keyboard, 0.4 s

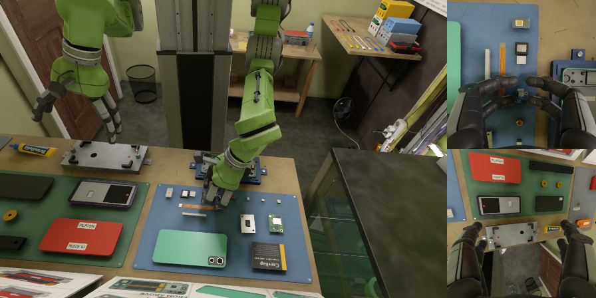R -290 348 404, -32 94 -10, -95 -31 5, 126, tips 18 -74 147, 18 74 147, -18 74 147, -18 -74 147. L 1 538 363, -35 94 1, 5 1 100, 9, tips 18 13 129, 18 -12 128, -18 -17 131, -18 17 131. Base. Camera 550, 5 71 70, 100 -7 0

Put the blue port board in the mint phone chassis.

L> a3 r14 w9 x1
